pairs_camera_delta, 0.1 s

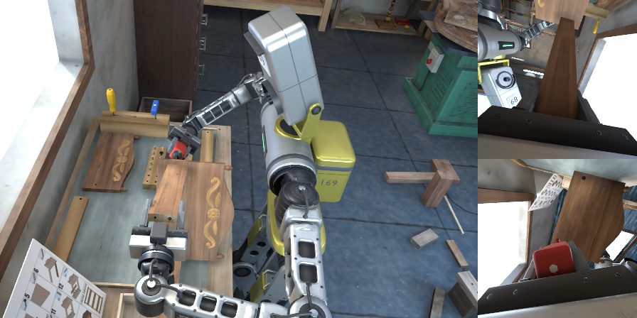R -212 -19 1456, -17 54 -83, 81 55 19, 42. L -161 104 927, -1 -70 71, -99 -7 -8, 60. Base. Camera 1166, 11 -74 -67

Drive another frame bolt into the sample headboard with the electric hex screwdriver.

R: position x=+0 y=+0 z=-5 rotation rx=-0.4 ry=-0.1 rz=+0.0 grip=-10 | L: position x=+0 y=+0 z=+0 rotation rx=-0.3 ry=-0.3 rz=+0.0 grip=-10 | base forward=+0 left=+0 turn_left=+0.0
